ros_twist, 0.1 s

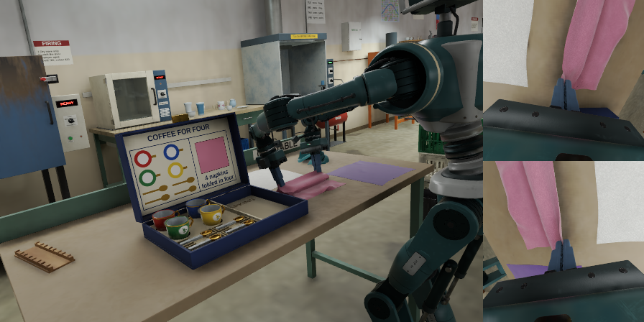R 484 10 42, -26 15 -95, 96 -2 -27, 2. L 489 227 43, -28 -15 -95, -96 1 28, 2. Base. Camera -376 1125 449, 75 -62 -24, -66 -75 -10

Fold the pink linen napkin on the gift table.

right_twist: {linear: {x: -0.038, y: 0.008, z: -0.013}, angular: {x: 0.03, y: -0.19, z: 0.00}}
right_gripper: {position: 0.000}
left_twist: {linear: {x: -0.028, y: 0.006, z: -0.013}, angular: {x: -0.03, y: -0.22, z: 0.00}}
left_gripper: {position: 0.002}
cmd_vel: {linear: {x: 0.000, y: 0.000}, angular: {z: 0.00}}
